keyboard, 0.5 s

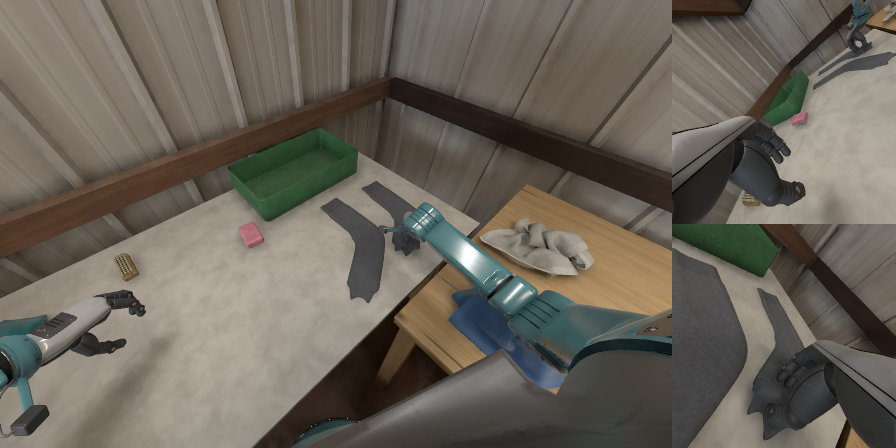R 211 618 491, 0 100 0, 29 0 96, 34, tips 15 23 124, 21 71 125, 4 72 125. L -391 491 183, 6 97 25, -22 26 -94, 41, tips 15 -19 125, 21 -74 125, 4 -74 125. Base. Head -22 48. Camera 634, 0 74 67, 100 0 0

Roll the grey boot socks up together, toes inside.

R> f2 x34 thumb 1 9 -1 index -1 -9 -1 middle 0 -9 -1 L> x1
